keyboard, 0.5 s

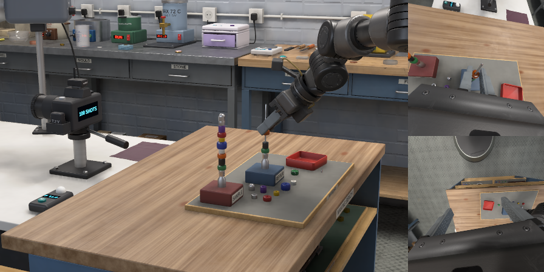R 462 130 1627, 0 100 0, -25 0 -97, 110. L 139 378 1507, -59 71 39, 55 0 83, 17. Camera 517, 0 25 97, 100 1 0

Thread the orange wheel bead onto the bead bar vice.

L> f13 z16
